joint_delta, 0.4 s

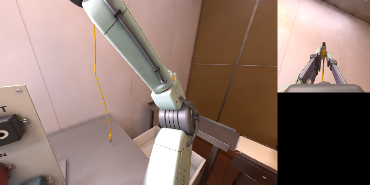R joints 54 116 -24 98 27 -66 46, 632 -42 1628, 79 -8 61, -10 -99 0, 13. Torso joints 581. Base. Head -22 19. Camera 242 -36 1353, 87 -36 -33, -38 -92 0

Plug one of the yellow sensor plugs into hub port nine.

R526501537500549483465487 B500500500
